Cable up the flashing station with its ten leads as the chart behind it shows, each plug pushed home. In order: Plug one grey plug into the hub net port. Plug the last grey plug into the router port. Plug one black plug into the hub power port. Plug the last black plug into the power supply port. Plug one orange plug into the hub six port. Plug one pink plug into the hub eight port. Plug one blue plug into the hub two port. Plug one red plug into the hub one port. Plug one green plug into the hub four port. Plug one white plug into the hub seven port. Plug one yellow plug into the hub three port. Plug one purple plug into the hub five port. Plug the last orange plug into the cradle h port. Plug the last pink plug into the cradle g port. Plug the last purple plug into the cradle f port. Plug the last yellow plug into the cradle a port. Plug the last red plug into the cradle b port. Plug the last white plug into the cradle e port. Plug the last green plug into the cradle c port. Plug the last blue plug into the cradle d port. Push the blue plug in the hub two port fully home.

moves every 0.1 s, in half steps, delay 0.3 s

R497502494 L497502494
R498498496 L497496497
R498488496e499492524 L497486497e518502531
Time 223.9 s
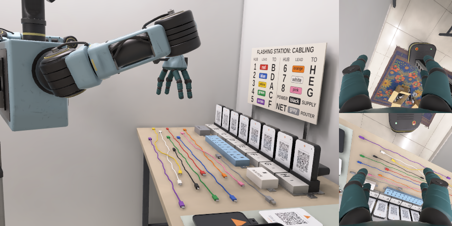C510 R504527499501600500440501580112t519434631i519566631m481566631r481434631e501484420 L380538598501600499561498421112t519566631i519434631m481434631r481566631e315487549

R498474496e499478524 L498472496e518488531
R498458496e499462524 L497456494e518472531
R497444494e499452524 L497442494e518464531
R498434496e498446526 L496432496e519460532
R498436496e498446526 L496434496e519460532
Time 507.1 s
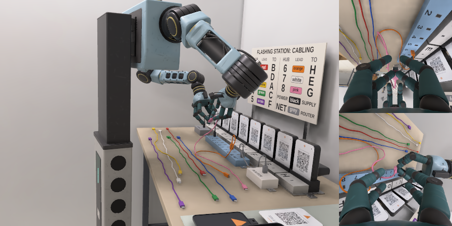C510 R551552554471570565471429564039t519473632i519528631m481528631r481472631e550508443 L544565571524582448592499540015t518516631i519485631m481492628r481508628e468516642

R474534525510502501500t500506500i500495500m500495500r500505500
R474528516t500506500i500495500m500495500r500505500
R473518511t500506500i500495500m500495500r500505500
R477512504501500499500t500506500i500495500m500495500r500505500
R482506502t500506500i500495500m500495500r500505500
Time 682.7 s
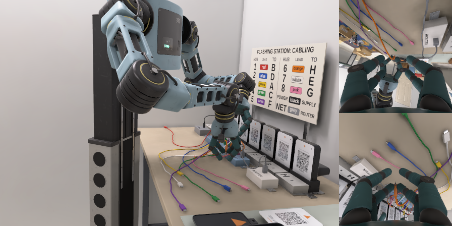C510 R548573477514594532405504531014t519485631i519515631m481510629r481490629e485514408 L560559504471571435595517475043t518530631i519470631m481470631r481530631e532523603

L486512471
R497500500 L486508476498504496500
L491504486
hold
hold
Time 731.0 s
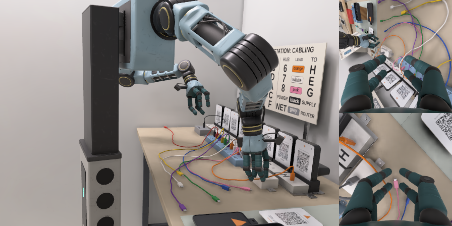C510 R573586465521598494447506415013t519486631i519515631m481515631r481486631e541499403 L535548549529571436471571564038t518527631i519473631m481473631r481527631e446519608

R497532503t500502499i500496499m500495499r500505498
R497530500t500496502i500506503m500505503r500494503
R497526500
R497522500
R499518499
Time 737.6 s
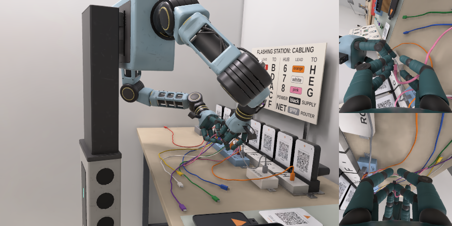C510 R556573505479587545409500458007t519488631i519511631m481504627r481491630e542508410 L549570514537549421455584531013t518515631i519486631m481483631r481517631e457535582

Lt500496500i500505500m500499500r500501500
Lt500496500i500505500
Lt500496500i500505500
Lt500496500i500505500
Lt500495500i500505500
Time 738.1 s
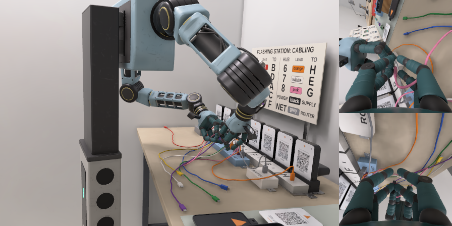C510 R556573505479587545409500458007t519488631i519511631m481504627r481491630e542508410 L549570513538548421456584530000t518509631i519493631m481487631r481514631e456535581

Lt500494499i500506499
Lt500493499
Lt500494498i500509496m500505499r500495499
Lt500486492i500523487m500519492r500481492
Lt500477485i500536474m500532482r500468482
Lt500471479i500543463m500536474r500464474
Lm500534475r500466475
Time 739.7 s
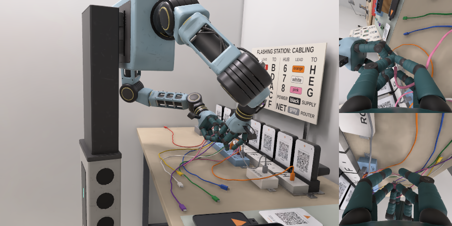C510 R556573505479587545409500458020t519481631i519518631m481512628r481484631e542508410 L549570513538548421456584530000t518503631i519495633m481492629r481509629e456535581

R499496499m500507501
R500492494m500506501
R504486484m500505501
R509480476
R512474470499500499500m500501500 L495496506504500501500e497500497
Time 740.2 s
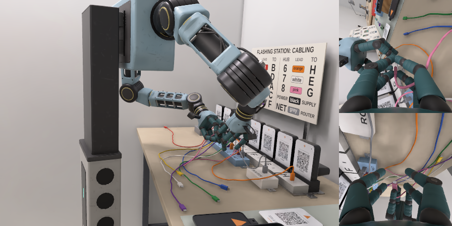C510 R556573505479587545409500458039t519472631i519527631m481526631r481473631e542508410 L549570513538548421456584530000t518503631i519495633m481492629r481509629e456535581

R512470470494500497500m500498499 L491492513510500504500
R508470474487500493500 L484486529517502508500
R502472483477498489500m500498500 L475478545527502512500
R497474492470500485500 L469472559537502516500
R494474497466500484500 L465468566542502517500
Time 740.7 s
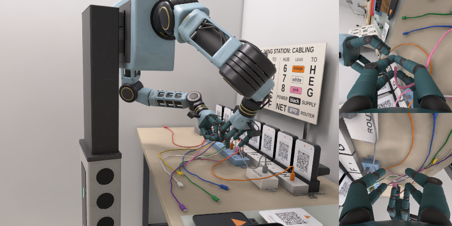C510 R559568500480587544409500458039t519472631i519527631m481529631r481473631e542504407 L548569514537551422455583533000t518503631i519495633m481492629r481509629e456535581

R494476500467500483500 L465468569545502520500
R496480499471500487500 L465468569545504520500
R497486500480500489500 L464468568545504520500
R497492500 L465468566545504520500
L468472560540504518500
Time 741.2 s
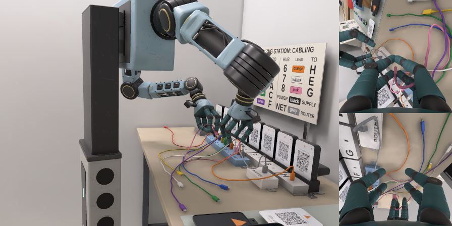C510 R559563498489596526409500458039t519472631i519527631m481528631r481473631e545504409 L542564526529572437448567553000t518503631i519495633m481492629r481509629e456532589

L473476549533502514500
L481484535523502511500
L488490519
hold
hold
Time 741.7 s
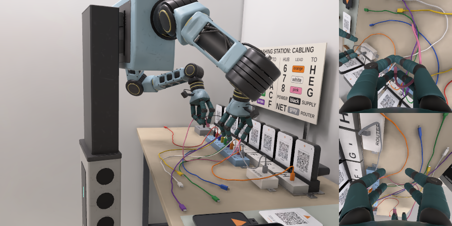C510 R559562497492598519409501458039t519472631i519527631m481528631r481473631e547506412 L536559538519589459442544569000t518503631i519495633m481492629r481509629e460528597

hold
hold
hold
B500500498
B500500495
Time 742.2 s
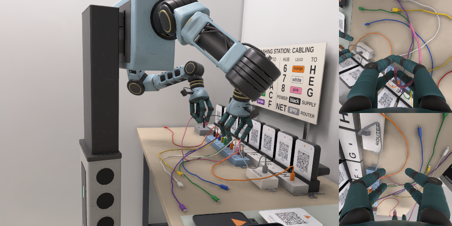C510 R559562497492598519409501458039t519472631i519527631m481528631r481473631e547506412 L535558540517591462442540571000t518503631i519495633m481492629r481509629e462528598

B500500492
B500500489
B500500487
B500499486
B500499485
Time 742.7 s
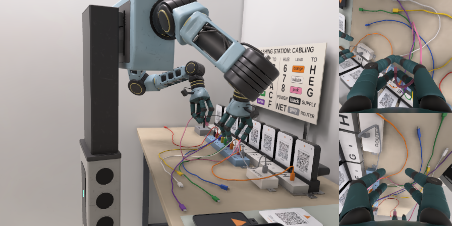C510 R558562496492598519409501460039t519472631i519527631m481528631r481473631e545506411 L536558539516591462443540572000t518503631i519495633m481492629r481509629e463528598

B500500483
B500500482
B500500482
B501499483
B501500484
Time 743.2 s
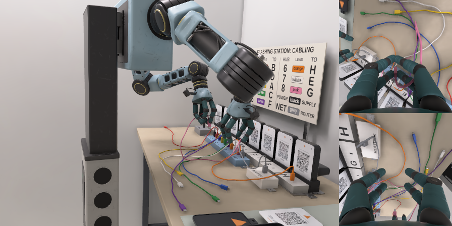C510 R558562490493598520406501465039t519472631i519527631m481528631r481473631e541506407 L538558535514591461447540575000t518503631i519495633m481492629r481509629e468528598

B500500485
B500500486
B500499488
B500500491
B500500493
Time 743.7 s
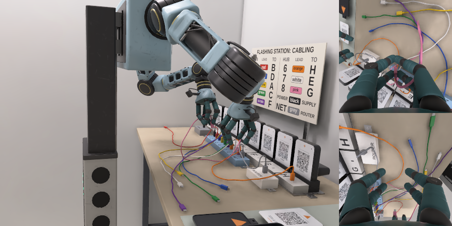C510 R558562485494598520405500470039t519472631i519527631m481528631r481473631e535506403 L540558530512591460452540578000t518503631i519495633m481492629r481509629e474528597

hold
B500500498
B500500498
B500500496
B500500493
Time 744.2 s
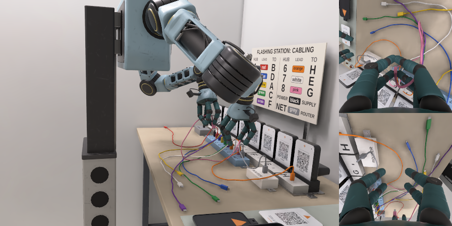C510 R557562483495598520404501473039t519472631i519527631m481528631r481473631e532506400 L541558528511591460454540579000t518503631i519495633m481492629r481509629e477528597

B500500490
B500499488
B500499486
B500500485
B500500483
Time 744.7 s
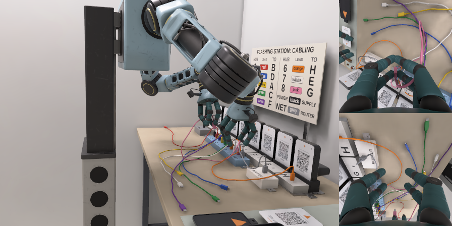C510 R557562480495598520403501475039t519472631i519527631m481528631r481473631e530506399 L542558527510591460456540580000t518503631i519495633m481492629r481509629e479528597

B500500483
B500499482
B500500483
B500500483
B500500485
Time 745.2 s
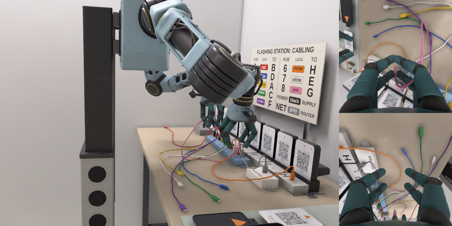C510 R556562475497598521402501481039t519472631i519527631m481528631r481473631e524506395 L543558522508591459460540582000t518503631i519495633m481492629r481509629e485528595

B501499486
B501500489
B500500491
B500500493
hold
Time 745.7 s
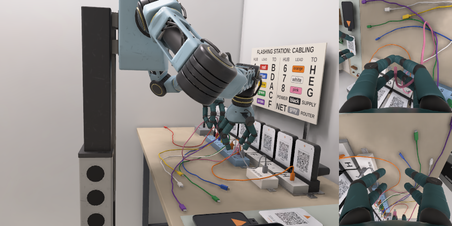C510 R554562470498598521401501486039t519472631i519527631m481528631r481473631e518506392 L544558517505591459465540585000t518503631i519495633m481492629r481509629e490528594

B500500498
B499500498
B500500495
B500500491
B500499488
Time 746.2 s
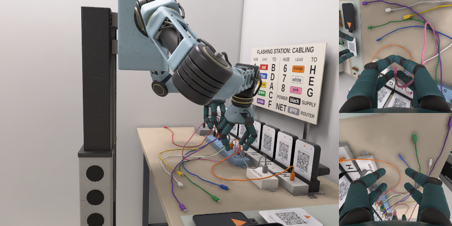C510 R554562468498598521401501488039t519472631i519527631m481528631r481473631e516506391 L545558516505591459466540585000t518503631i519495633m481492629r481509629e492528594

B500499486
B500500485
B500500484
B500500483
B501500483
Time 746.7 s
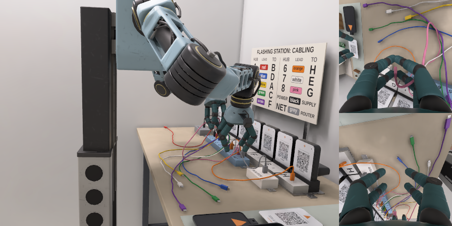C510 R552562465499598521400501492039t519472631i519527631m481528631r481473631e513506389 L545558513503591459470540586000t518503631i519495633m481492629r481509629e495528592

Lt500477485i500538470m500529481r500471481 B500500484
Lt500483489i500531479m500522488r500478488 B500499486
Lt500489494i500522487m500513494r500486494 B500499488
Lt500496497i500512493m500504498r500496498 B500500491
Lt500499498i500506496m500499500r500500501 B500500494
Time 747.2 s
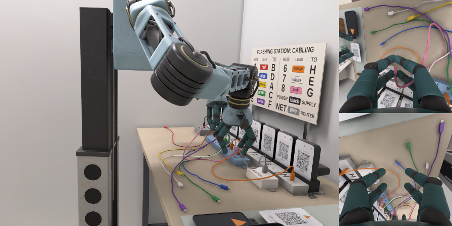C510 R550562460500598521400501498039t519472631i519527631m481528631r481473631e506506387 L546558508501591459475540588000t518503631i519494633m481491629r481509629e501528591

Li500506497r500499500 B500500497
Lt500498499m500501500r500499500
Li500506497
Li500505497
hold
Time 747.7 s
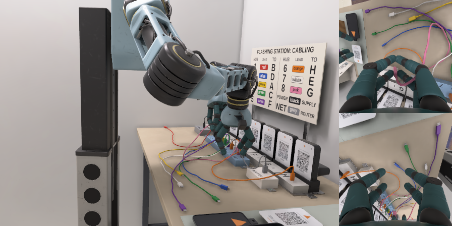C510 R549562458501598521400501500039t519472631i519527631m481528631r481473631e503506385 L546558506500591459477540589000t518507630i519494632m481489630r481511630e504528589

hold
R497496503503506503500 L497500506500506497500t500499499i500504498m500501500r500499499
R499494504504512507500 L499500510501514496500t500508500i500494500m500495500r500505500
R499490507507524512500 L501502520503526491500t500520501i500480501m500487501r500512501
R498488511509532517500 L501502528502536489500t500523500i500475500m500484501r500515501
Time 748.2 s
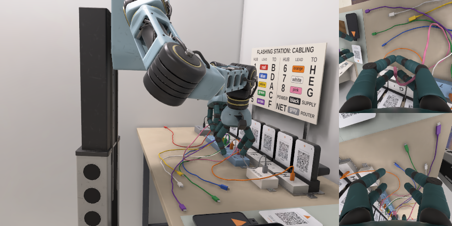C510 R549562458501598521400501500039t519472631i519527631m481528631r481473631e503506385 L546558506500591459477540589000t518507631i519494631m481489630r481511630e504528589

R498486514512538519500 L501502534504544484500i500480500r500512501
R498486514512540522500 L500502535504546484500t500507499i500490499
R498484514514542524500 L500502535504548484500t500501500
R499484513514542524500 L500504535505548486500i500500499
R499484513515542522500 L503504535505548486500t500499501i500501500
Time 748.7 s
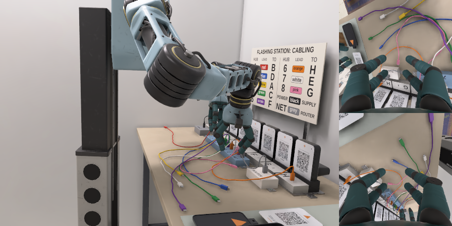C510 R549560460496596527402490518039t519472631i519527631m481528631r481473631e503506386 L547559511498592460499540592042t518530631i519472632m481474631r481525631e505525593

R499484513515542522500 L501504534505548486500
R496486513514542524500 L501502537505548483500t500499500i500501500
R496484513514542524500 L500502535505548483500
R498486514514542524500 L500502535504548484500i500501500
R498484514515542522500 L500502535504548484500t500499500
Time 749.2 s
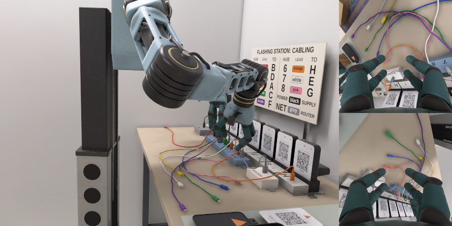C510 R549557462490592538414472544039t519472631i519527631m481528631r481473631e502507386 L547560517495593464533535587042t518529631i519471631m481473631r481527631e507520599

R498484514515542522500 L501504537504548484500i500501500
R496484513515542522500 L500504535504548484500
R496484513514542524500 L500504535507548484500
R496486513514542524500 L501502534507546484500
R498486514514542524500 L501502534505546486500
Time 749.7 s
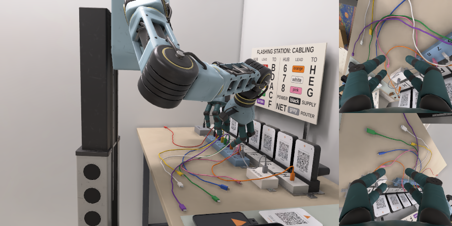C510 R549554465489586550436455563039t519472631i519527631m481528631r481473631e500507385 L548560525495595469564527572040t518528631i519472631m481473631r481527631e507515604

R496486513515542522500 L500504535504548484500
R496484513515542522500 L500504535504548484500
R496484513515542522500 L500504535505548483500
R496484513514542524500 L500502535504548484500
R496486513512540522500 L500502535504548484500
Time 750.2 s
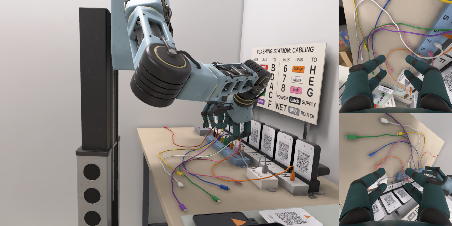C510 R549551468492579561465440572039t519472631i519527631m481528631r481473631e496506384 L548561532495596474587517547039t518528631i519472631m481473631r481527631e507511609

R498488511511534518500 L500502535505548486500
R497490509509526514500 L500502533505546486500
R497494506506516508500 L501502528504538487500
L501502523504528490500
L499502513501518493500
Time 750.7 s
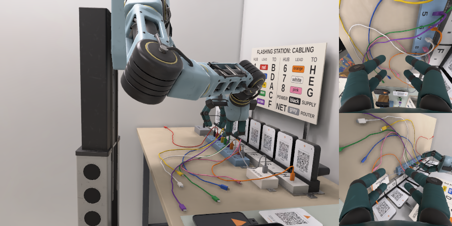C510 R549548471499572569495431572039t519472631i519527631m481528631r481473631e492505382 L549562539498597477599506516039t518528631i519472631m481473631r481527631e506505613

L499500507
hold
hold
hold
hold
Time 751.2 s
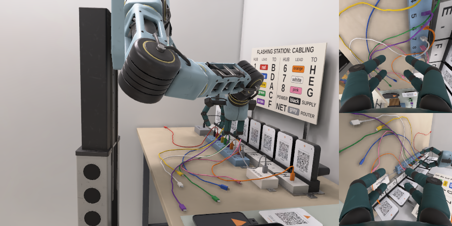C510 R549548471500571570500430571039t519472631i519527631m481528631r481473631e491504382 L549562542500598479600500499039t518528631i519472631m481473631r481527631e504502616

hold
hold
R496500499
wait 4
R500502500500494497500 L499498499499494504500
R503506503497486494500 L498496496496486507500
R507512504493474490500 L498492493493476513500
R510516504490466488500 L498488490491468516500
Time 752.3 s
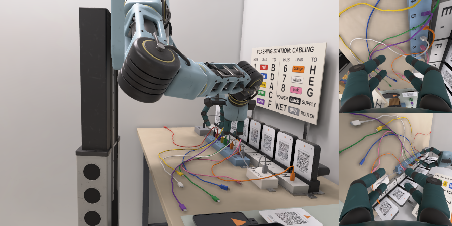C510 R548548471500571571500429571039t519472631i519527631m481528631r481473631e491504382 L549562542500598479600500499039t518528631i519472631m481473631r481527631e504502616

R511520505487460485500 L500486489488462519500
R511520505487456485500 L498484487487460520500
R513520507487454482500 L498484487487458523500
R511522505487454482500 L498484487487458523500
R511522505487454482500 L498484487485458525500
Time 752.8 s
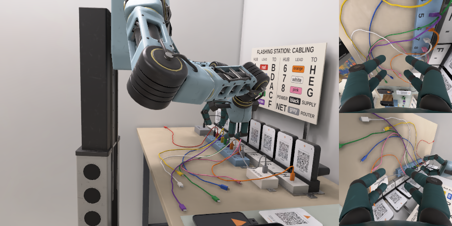C510 R550551471493574567484433573039t519472631i519527631m481528631r481473631e495508385 L549561541496597474599508515039t518528631i519472631m481473631r481527631e505502615

R511522505485456484500 L498486487485458522500
R513522507485456484500 L498486487485458522500
R513522507485454484500 L498486487487458523500
R513522507487454482500 L500484486487458523500
R511520505487454482500 L500484486487458523500
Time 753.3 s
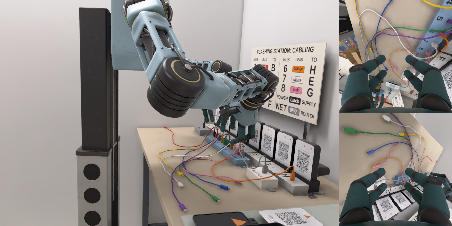C510 R552555472483581556454443568039t519472631i519527631m481528631r481473631e504512391 L549557538490592463587526541039t518528631i519472631m481473631r481527631e504503616

R513520504487456482500 L497484486485458522500
R511520505487456482500 L497484486485458522500
R511522505485454484500 L497484486485458522500
R510522507485454484500 L497486486487458523500
R511522505487454482500 L498486487487458523500
